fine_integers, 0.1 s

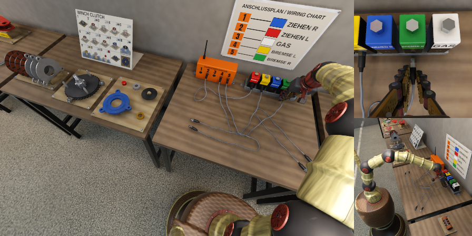R 769 -136 72, 35 3 -94, 8 -100 0, 13. Base. Camera 42 216 736, 48 20 -85, 38 -93 0
76919,-13633,7238,-30746,-1154,-5572,1265,0,0,0

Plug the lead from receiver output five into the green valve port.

77087,-13646,7254,-30703,-1079,-5684,0,2,2,0
